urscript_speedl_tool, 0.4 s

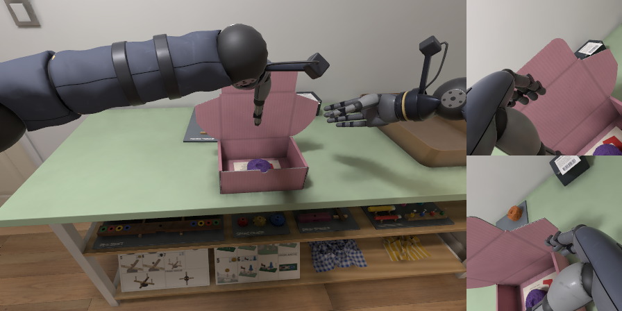R 239 246 511, -93 34 17, 29 34 89, 96, tips 15 -12 123, 21 106 124, 4 106 125, -13 107 122, -28 104 102. L 61 207 484, 10 91 40, -18 41 -89, 86, tips 15 4 124, 21 -97 125, 4 -97 125, -13 -98 122, -28 -97 106. Base. Head -3 36. Camera 1269, 0 59 80, 100 0 0

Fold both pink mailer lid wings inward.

speedl(in_tool([0.048, 0.090, 0.004, 0.04, 0.51, 0.21]), a=5) # right
rq_move(0) # right
set_thumb([0.000, 0.000, 0.000]) # right
set_index([0.000, 0.000, 0.000]) # right
set_middle([0.000, 0.000, 0.000]) # right
set_ring([0.000, 0.000, 0.000]) # right
set_little([0.000, 0.000, 0.000]) # right
speedl(in_tool([0.000, 0.000, 0.000, 0.00, 0.00, 0.00]), a=5) # left
rq_move(26) # left
set_thumb([0.000, 0.000, 0.000]) # left
set_index([0.000, 0.000, 0.000]) # left
set_middle([0.000, 0.000, 0.000]) # left
set_ring([0.000, 0.000, 0.000]) # left
set_little([0.000, 0.000, 0.000]) # left
set_base([0.000, 0.000, 0.000])
set_head([0.00, 0.00])
